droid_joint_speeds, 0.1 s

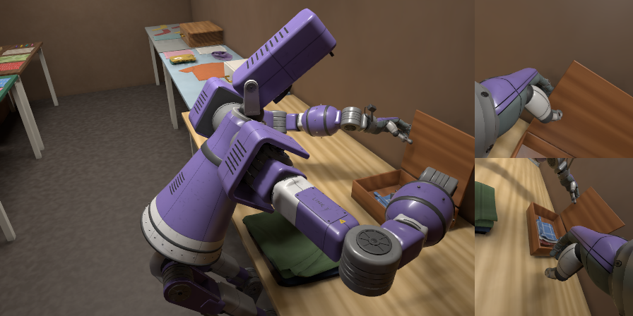R joints 86 81 -57 116 98 -51 -29, 474 -270 158, 14 0 -99, 56 82 8, 28, tips 15 25 124, 21 68 125, 4 69 125, -12 69 122. L joints 86 33 -55 92 20 -44 116, 710 59 209, 49 -75 -44, -85 -53 -4, 27, tips 15 -25 124, 21 -68 125, 4 -68 125, -12 -70 122. Torso joints 382. Base. Camera -191 -893 820, 23 84 -49, 95 -29 -5

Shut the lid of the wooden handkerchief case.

[0.02, 0.00, 0.01, 0.00, 0.01, -0.02, 0.00, 0.70, 0.000, 0.000, 0.000, 0.000, 0.000, 0.000, 0.000, 0.000, 0.000, 0.000, 0.000, 0.000, -0.01, 0.13, -0.03, 0.27, -0.08, -0.08, -0.03, 0.71, 0.000, 0.000, 0.000, 0.000, 0.000, 0.000, 0.000, 0.000, 0.000, 0.000, 0.000, 0.000, -0.007, 0.000, 0.000, 0.00]
